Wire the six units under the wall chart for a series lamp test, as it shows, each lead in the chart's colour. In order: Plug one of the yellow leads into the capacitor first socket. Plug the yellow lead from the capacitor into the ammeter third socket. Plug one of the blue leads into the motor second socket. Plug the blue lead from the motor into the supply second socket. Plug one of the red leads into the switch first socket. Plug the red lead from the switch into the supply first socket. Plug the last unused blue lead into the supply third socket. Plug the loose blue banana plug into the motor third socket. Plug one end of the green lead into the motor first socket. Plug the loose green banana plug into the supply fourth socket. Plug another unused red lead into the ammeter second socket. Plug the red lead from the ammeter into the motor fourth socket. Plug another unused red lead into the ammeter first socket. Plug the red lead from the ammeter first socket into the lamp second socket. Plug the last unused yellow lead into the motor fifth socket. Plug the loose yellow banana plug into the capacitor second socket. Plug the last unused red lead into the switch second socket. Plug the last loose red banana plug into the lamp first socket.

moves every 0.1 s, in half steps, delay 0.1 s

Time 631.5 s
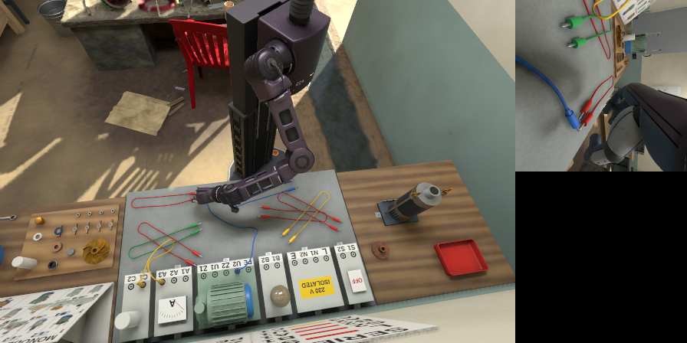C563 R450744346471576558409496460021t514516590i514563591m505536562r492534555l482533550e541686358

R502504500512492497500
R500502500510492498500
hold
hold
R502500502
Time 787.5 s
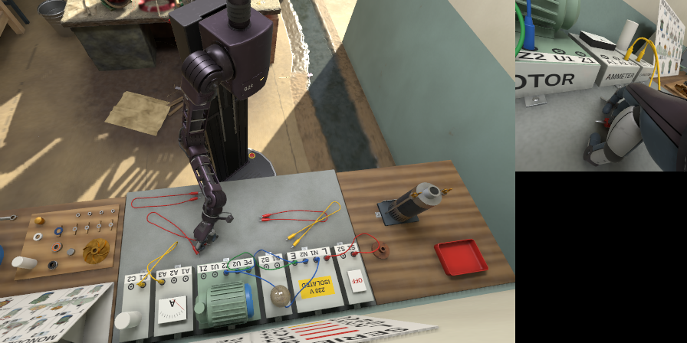C563 R459756297515592464429485431021t514516591i514563591m505536562r492533555l483533550e441706391

R500482500t499500500
R490478496502500498500
R478476495504500496500
R462480494506500494500
R452486492510500492500
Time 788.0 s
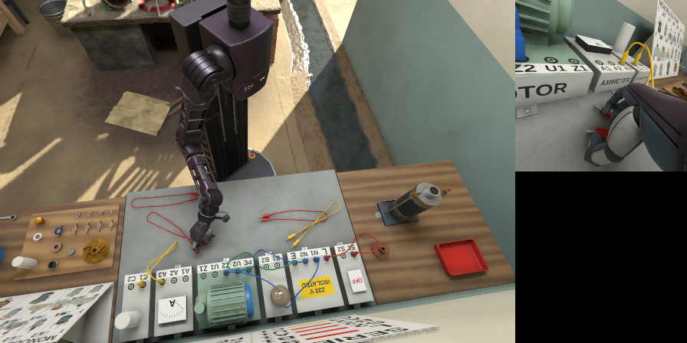C563 R456751297517592466429488431021t513516591i514563591m505536562r492533555l483533550e439705390

R446488490510500490500
R447488488510500490500
R458490492508500492500
R472492495506500494500
R486496499
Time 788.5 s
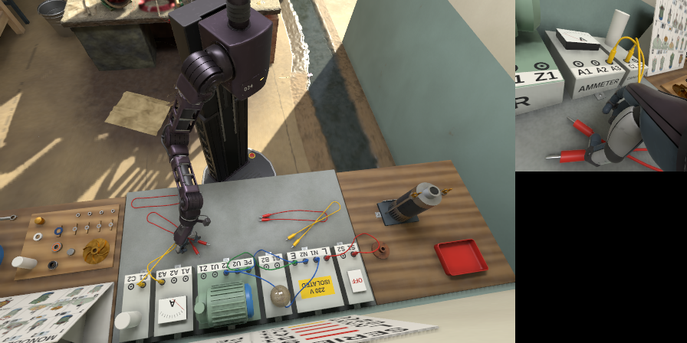C563 R442748294525593474428500430021t513516591i514563591m505536562r492533555l483533550e427700387

hold
R502500500
hold
Rt501501500i500499500
R508506498504504498500t501505500i500495500
R518514493508512494500e515504477
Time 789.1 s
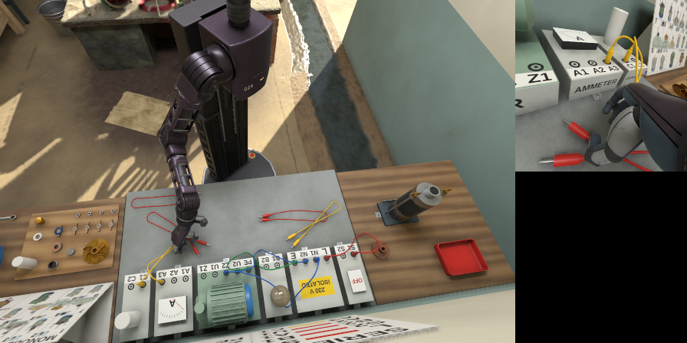C563 R442749294526593474428501431019t514517591i514561591m505536562r492533555l483533550e427700386

R524524489512516489500i500495501e527508471
R525530487513518487500t500502500i500495501e535512468
R522528491512514489500i501495500
R514522495506510494500t500497500i501494500
R506514500i501494500
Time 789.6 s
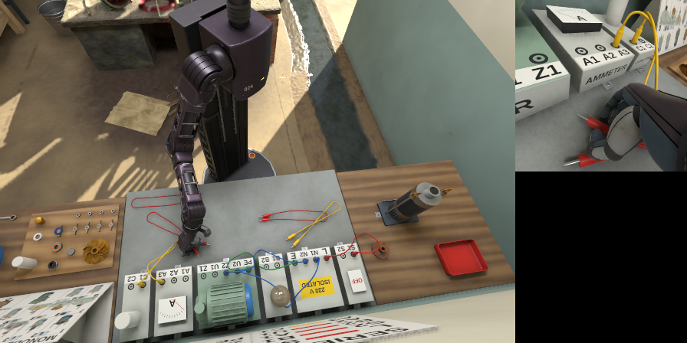C563 R447755292531593479420514442011t514521591i515553592m505536562r492533555l483533550e434702380

R502508500i501495500
R500504500i501494500
R502504502i500494500
Ri500495500
Rt500502499i500499499
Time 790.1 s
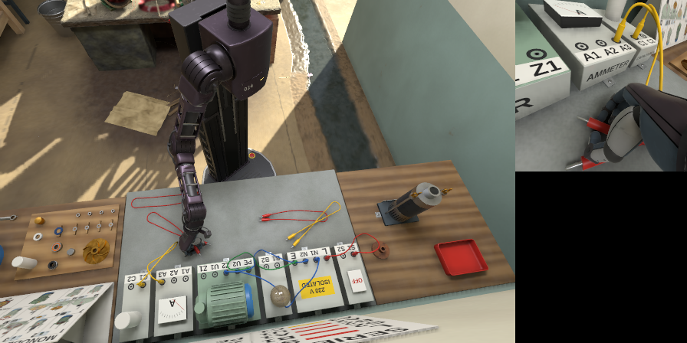C563 R447756291531593479420514442010t515518591i516545592m505536562r492533555l483533550e435702380

Rt500510497i501493495m500500499r500500499l500500499
Rt501520492i503485488m500500497r500500498l500500498
Rt502527487i505479482r500500497
Rt502525486i505479481m500500497l500500498
Ri506478481m500500497r500500498l500500498
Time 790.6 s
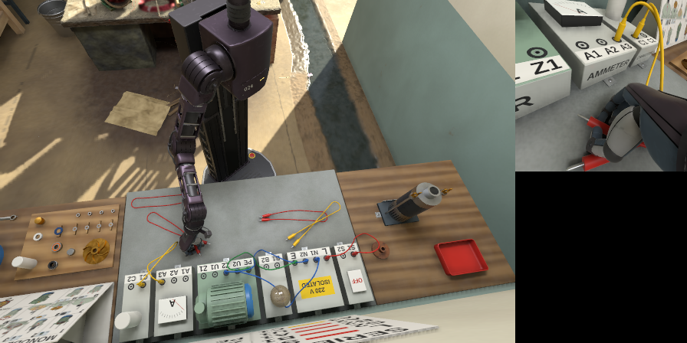C563 R447757292531593479420514442003t516525590i516544591m505536560r492533553l482533548e435703380

Rt502525484i506476477r500500498
Rm500500497r500500498l500500498
Ri507475475r500500498
Rm500500497r500500498l500501498
hold
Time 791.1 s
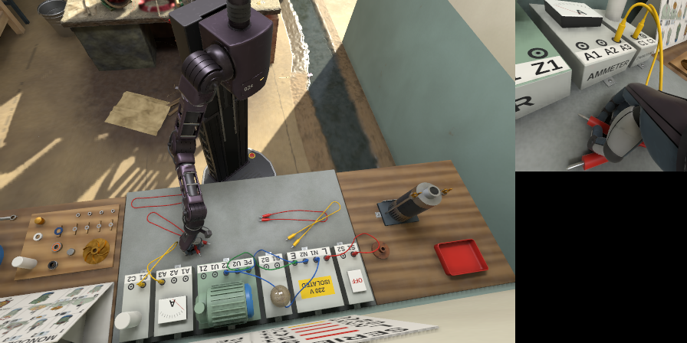C563 R448756292531593479420514442002t515527591i516545592m505537556r492533550l482533545e435703380

R500498500i507476476m500500498r499501498l500501498
R500490500
R500476498500498502500t502523484i507475475m500501499
R502462498498492506500t502518488i506478480m500501499r500501499l500501499
R502450498496480510500t501514491i505481484m500501498r500501498l500501498
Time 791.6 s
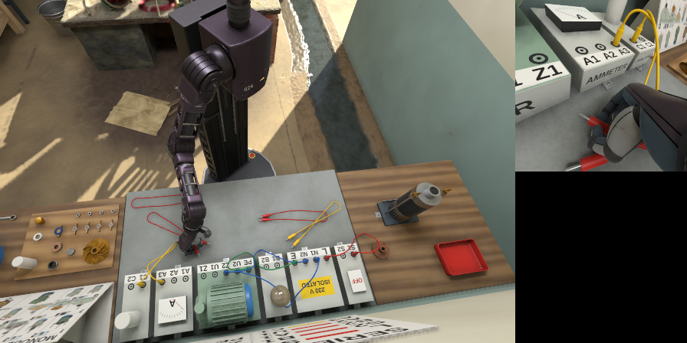C563 R447752291530593479421512440002t516527591i516545592m505537553r491534548l482535543e433702380

R500448498495468518500t500509494i504485488
R498448492491456526500r500501499
R497450488489448532500r500502500e439460487
R495452484490446536500
R493456482490444538500
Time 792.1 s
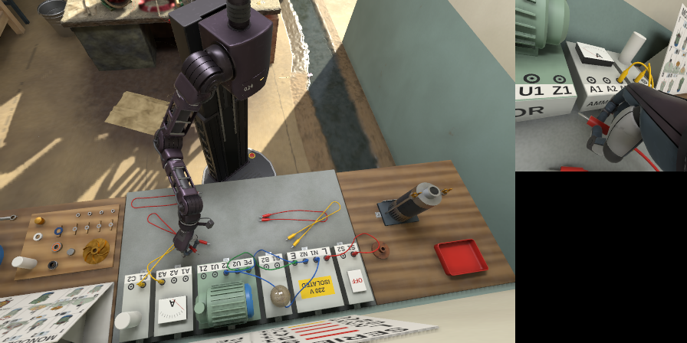C563 R446739289514597481449491414003t516526591i516544592m505538552r492536546l482535542e420694378

R491460478488446539500
R491462474488446539500
R489464472488448541500
R487468471486450543500
R487472471484450545500e467446469
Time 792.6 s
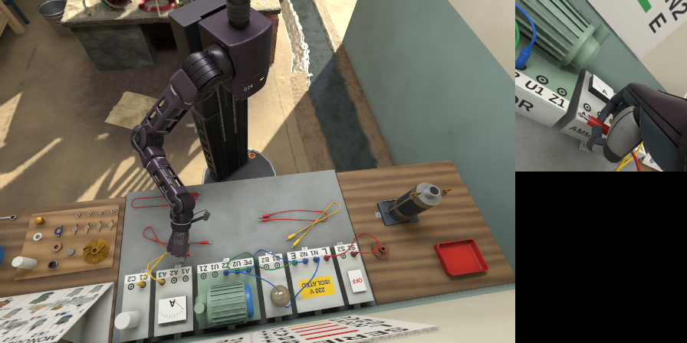C563 R442731283492596473496472404003t516526591i516544592m505538552r492537547l482535542e410683373

R487476469484452545500t499513493i504483487m500500501l500500501e471446469
R487480469484452545500t499510495i503485489
R487486469482454545500t499513493i504483486
R487490471480454547500t500511494i504484487
R487494471480456547500t500514492i504482485
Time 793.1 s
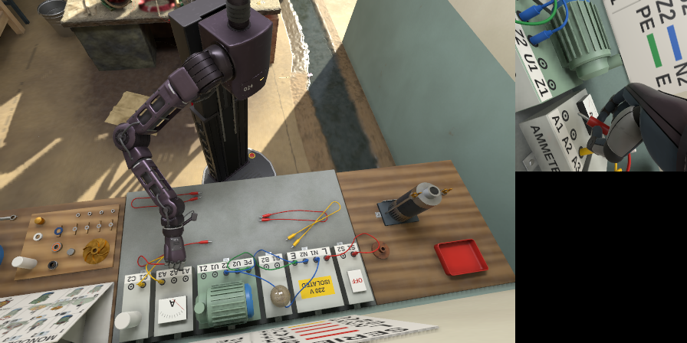C563 R438725273472582451548467418003t515526591i516544592m505538552r492537547l481535542e404672366

R489498470480456547500t501517490i505480482
R489504472478458547500t501520488i506478480
R491510476476458547500t501522486i506477477
R493514478474460545500t502524484i507476474
R495516482476464543500
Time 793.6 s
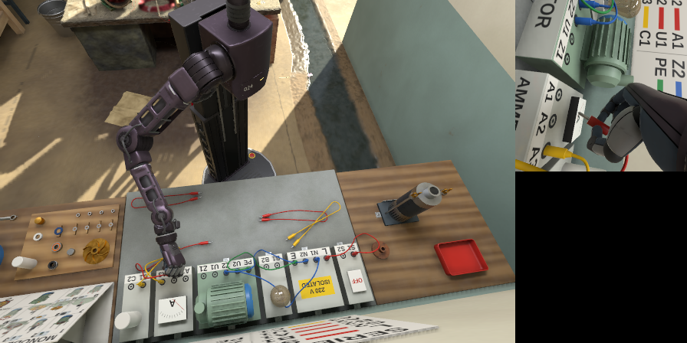C563 R434725264467552421588486454002t516526590i516544592m505538552r492537547l481535542e407677366

R497518488480470537500
R502516492485478525500
R502510496491486514500t501520487i506477477
Rt500516490i505479481m500501499r500500499l500500499
R502500500t499511494i504482486m500501498
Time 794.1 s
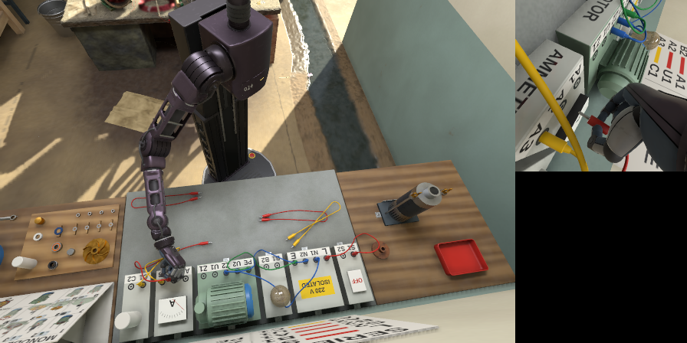C563 R434729262473536411596500471002t516527591i516544592m505538552r492537547l481535542e416688369

Rt499509495i504484488m500500499
Rl500500501
hold
hold
hold
R500496502
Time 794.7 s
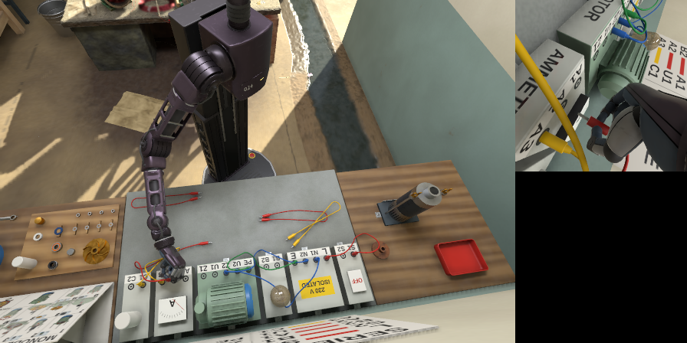C563 R434729262473536411596500471003t516526591i516544592m506538551r492537546l481535542e416688369

hold
hold
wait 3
R504504500498500502500
R504510500
R504516500498498504500
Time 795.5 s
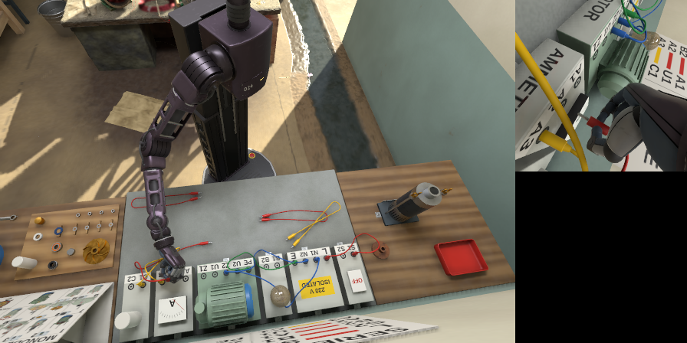C563 R434729262473535411596500471003t516525591i516544592m506538551r492537546l481535542e418689369

R504520502496498506500
R504520502
R504516502498500502500
R502510500
R502508502
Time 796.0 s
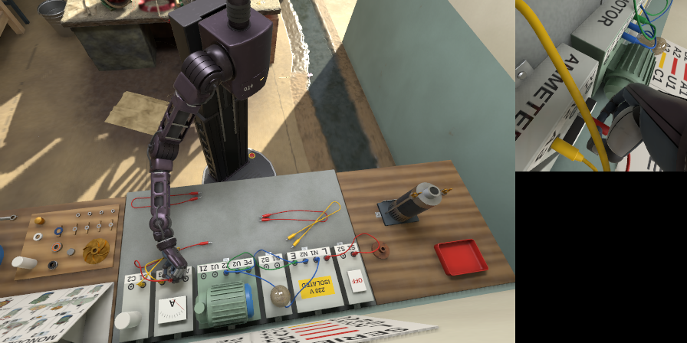C563 R434733262472533410596502472003t516525591i516544592m506538551r492537546l481535542e423693369

R502506500
R502506500
hold
hold
hold
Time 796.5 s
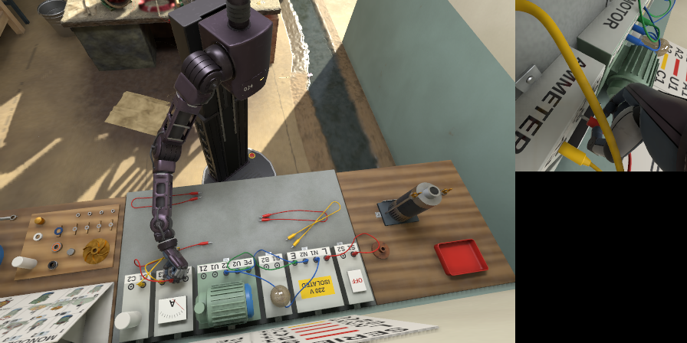C563 R434735262472533410596502472003t515525591i516544592m506538551r492537546l481535542e425694369

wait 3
R502502502
R502506504t499510495i504484486m500500501r500500501l501500500
R500512504502500500500
R498518504504500500500t500511494i504483485
R496524504506500500500t501514493i505481483
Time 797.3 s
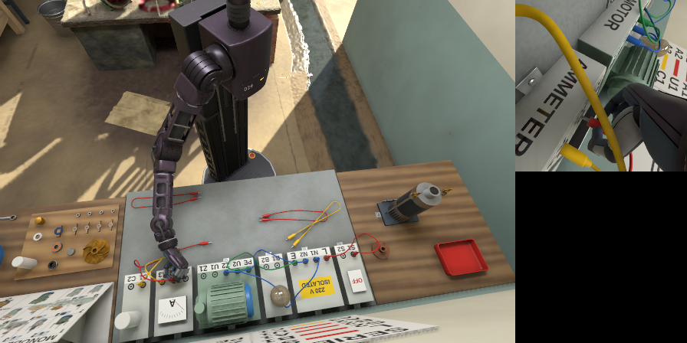C563 R434736262473533410596502472003t514526591i516544592m505538552r492537547l482535543e426694369

R496526504t501517491i505480480
R494528506506500500500t502519489i506478477
R492528504t504521488i507476475
R492526504504500500500t505523486i507475471
Rt506524483i507476476
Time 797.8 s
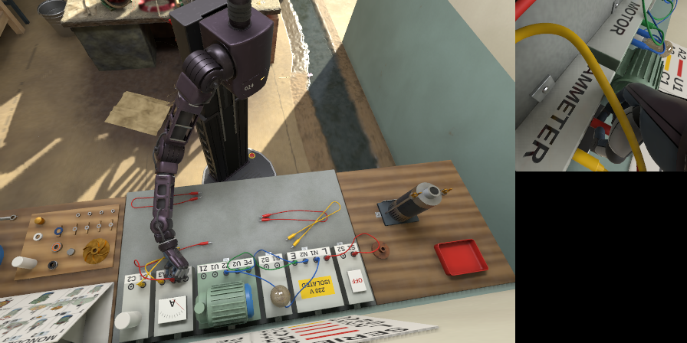C563 R434740262474536411596502472002t512527590i516545592m506538552r492537547l482535543e428694367

Rt506524484i507475476
Rt506523484
hold
R498512504t503512493i503484490
R502502502500500502500t500499500i500499500
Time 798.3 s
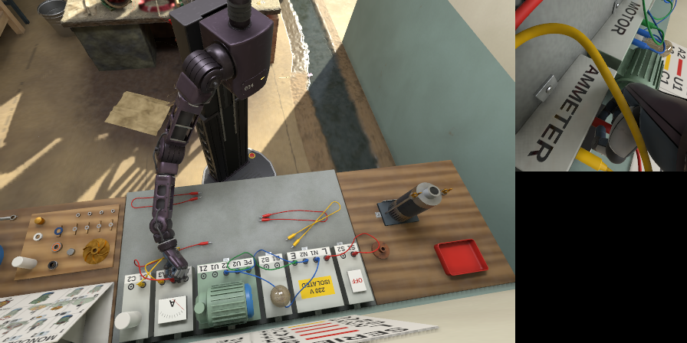C563 R433740262474536411596501472001t512529589i515546592m505538552r492537547l482535543e427694367

R504498502t500497500i500502500
Rt500495500i500504499
R502500504t500491500i499512499m500499502r500500501l500500501
R504498508t500486500i498517498m500499505r500498505l501497503
R507494514t501492501i498513499r500499503l500499503
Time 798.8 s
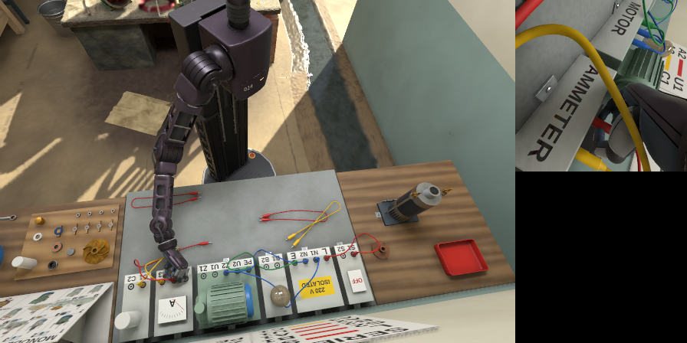C563 R434740263473536411596502472012t512521590i515554592m506537553r492537547l482535543e426694369

R509494522500500498500t502497501i499505500m500500505r500498505l500498505
R509490532506500492500m500500505r500500503
R512482538511502479500m500500505l501499503
R514474543521506467500r500500502
R518470549530508455500l501500501
